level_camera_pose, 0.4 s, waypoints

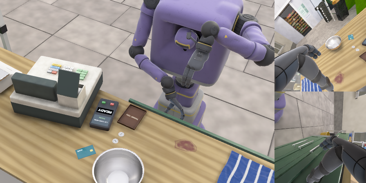R 265 1331 1141, -30 77 -56, 95 22 -21, 83, tips 17 -11 104, 26 93 107, 7 93 107. L 263 861 965, 0 100 0, 45 0 89, 83, tips 17 11 104, 26 -92 107, 7 -92 107. Camera 1380, 4 71 71, 100 -5 0
R566833535470577444595522479083t500500500i500500500m500500500 L566715491500600500545500589083t500500500i500500500m500500500

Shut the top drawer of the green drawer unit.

R564833532
